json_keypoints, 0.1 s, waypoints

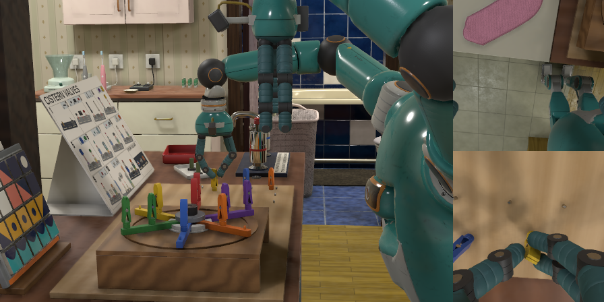R 480 -474 61, -1 0 -100, 100 6 -1, 4, tips 0 -12 146, 12 7 148, -12 11 147. L 344 296 324, 0 0 -100, 0 -100 0, 126, tips 0 75 145, 12 -74 147, -12 -74 147. Base. Camera 353 1223 466, 6 -98 -20, -100 -6 -2
{"right": {"points": [481.6, -474.0, 181.4, 468.5, -474.4, 61.5, 492.4, -472.9, 61.3], "thumb": [0.0, -11.7, 146.0], "index": [11.5, 7.5, 147.6], "middle": [-11.5, 11.3, 147.2]}, "left": {"points": [344.2, 296.4, 444.3, 344.5, 223.2, 324.4, 344.3, 369.3, 324.2], "thumb": [0.0, 75.1, 145.4], "index": [11.5, -74.1, 146.5], "middle": [-11.5, -74.1, 146.5]}, "base": [0.0, 0.0, 0.000]}

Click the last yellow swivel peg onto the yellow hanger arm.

{"right": {"points": [481.8, -473.9, 182.0, 470.5, -474.3, 62.1, 490.4, -472.9, 61.9], "thumb": [0.0, 2.3, 139.0], "index": [11.5, -3.6, 141.6], "middle": [-11.5, 0.3, 142.2]}, "left": {"points": [345.1, 296.4, 443.9, 345.2, 223.2, 324.0, 345.1, 369.3, 323.8]}}
